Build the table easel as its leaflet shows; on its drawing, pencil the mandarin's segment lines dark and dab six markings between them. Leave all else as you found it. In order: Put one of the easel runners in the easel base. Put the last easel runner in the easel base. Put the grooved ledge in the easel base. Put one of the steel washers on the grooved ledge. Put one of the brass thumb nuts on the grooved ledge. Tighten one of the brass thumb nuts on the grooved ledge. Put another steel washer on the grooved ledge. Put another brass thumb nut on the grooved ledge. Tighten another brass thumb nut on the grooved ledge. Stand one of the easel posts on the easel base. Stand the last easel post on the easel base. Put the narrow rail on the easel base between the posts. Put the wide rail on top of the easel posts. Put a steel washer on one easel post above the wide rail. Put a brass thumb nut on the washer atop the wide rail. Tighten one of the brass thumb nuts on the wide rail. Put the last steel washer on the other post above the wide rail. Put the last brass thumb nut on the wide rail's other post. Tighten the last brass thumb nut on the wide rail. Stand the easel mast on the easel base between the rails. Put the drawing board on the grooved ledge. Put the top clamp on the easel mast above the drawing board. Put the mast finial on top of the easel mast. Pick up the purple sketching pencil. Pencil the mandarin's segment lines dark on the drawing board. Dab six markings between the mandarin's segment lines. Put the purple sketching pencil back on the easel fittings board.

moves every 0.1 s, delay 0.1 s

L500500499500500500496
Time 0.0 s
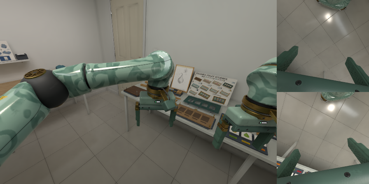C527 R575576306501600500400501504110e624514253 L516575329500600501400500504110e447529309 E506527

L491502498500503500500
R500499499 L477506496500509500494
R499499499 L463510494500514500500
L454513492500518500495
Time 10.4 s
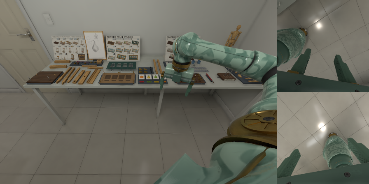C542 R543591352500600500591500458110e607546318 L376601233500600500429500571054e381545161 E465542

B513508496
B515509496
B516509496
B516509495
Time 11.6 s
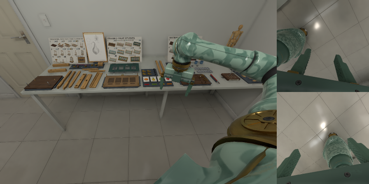C542 R543591352500600500591500458110e608545317 L376601233500600500429500571054e382545160 E465542

B525515492
B526515492
B527516492
B528516492
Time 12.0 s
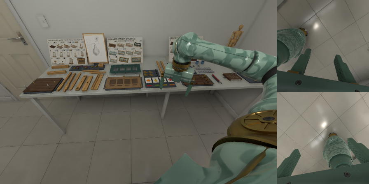C542 R543591352500600500591500458110e608545317 L376601233500600500429500571054e382545160 E465542

B529516492
B530517492
B530518491
B531518490
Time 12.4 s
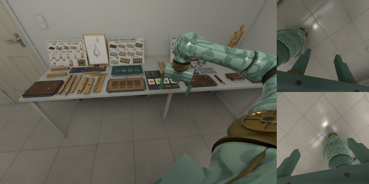C542 R543591352500600500591500458110e608545317 L376601233500600500429500571054e382545160 E465542

B531518491
B532518491
B533518490
B533519490
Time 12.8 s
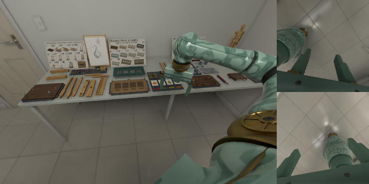C542 R543591352500600500591500458110e608545317 L376601233500600500429500571054e383545160 E465542

B533520490
B534520490
B535519490
B535520490
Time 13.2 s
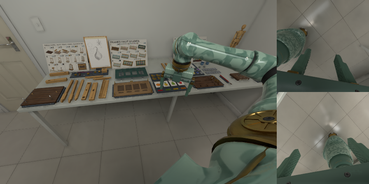C542 R543591352500600500591500458110e608546317 L376601233500600500429500571054e383545160 E465542

B535520489
B535520489
B536520490
B536521490
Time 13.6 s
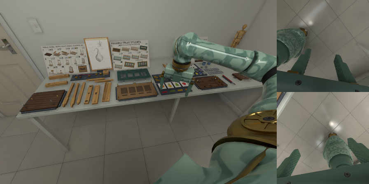C542 R543591352500600500591500458110e609545317 L376601233500600500429500571054e383545160 E465542

B536521489
B536521489
B536521489
B536521489
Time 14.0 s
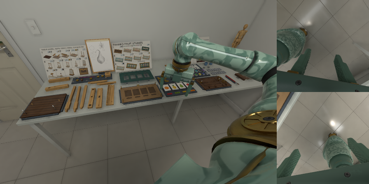C542 R543591352500600500591500458110e609545317 L376601233500600500429500571054e383545160 E465542

B537521489
B537521489
B536521489
B536520490
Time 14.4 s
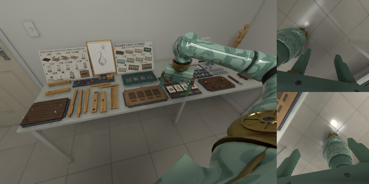C542 R543591352500600500591500458110e609545317 L376601233500600500429500571054e383545159 E465542

B536520490
B536521489
B536521489
B535520490
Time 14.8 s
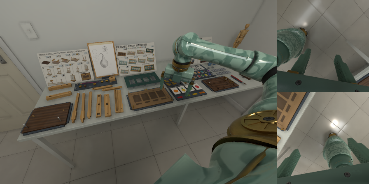C542 R543591352500600500591500458110e608545317 L376601233500600500429500571054e383545159 E465542

B535520490
B535520490
B534520490
B534519490
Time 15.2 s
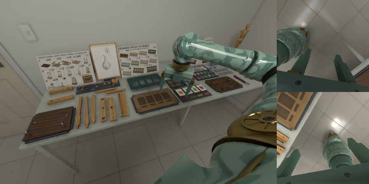C542 R543591352500600500591500458110e608545317 L376601233500600500429500571054e383545160 E465542

B534519490
B533519490
B532519490
B532518490
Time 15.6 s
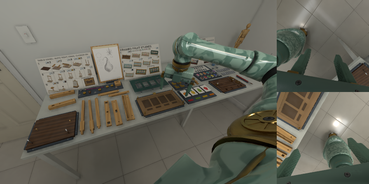C542 R543591352500600500591500458110e608545317 L376601233500600500429500571054e383545160 E465542

B531518491
B530518491
B530517491
B530517491
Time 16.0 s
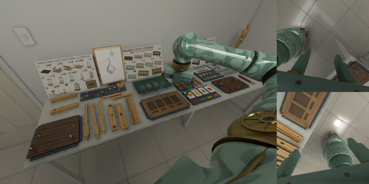C542 R543591352500600500591500458110e608545317 L376601233500600500429500571054e383545160 E465542

B529516492
B528516492
B527516492
B526515492
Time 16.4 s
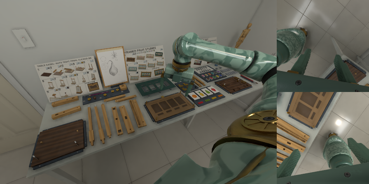C542 R543591352500600500591500458110e608545317 L376601233500600500429500571054e382545160 E465542

B525514492
B524514493
B523514493
B522513493
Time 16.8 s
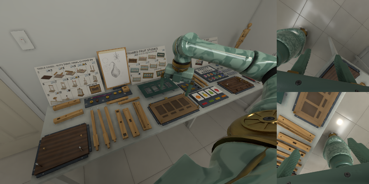C542 R543591352500600500591500458110e608545317 L376601233500600500429500571054e382545160 E465542

B522512494
B521512494
B519511494
B518511494
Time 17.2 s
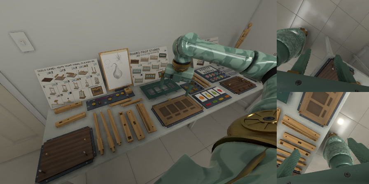C542 R543591352500600500591500458110e608545317 L376601233500600500429500571054e382545160 E465542

L501499499 B518510495
B517510495
B515509496
B514508496
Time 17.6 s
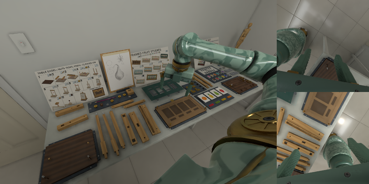C542 R543591352500600500591500458110e608545317 L376601233500600500429500571054e382545160 E465542

B513507496
B512507496
B511507497
B510506497
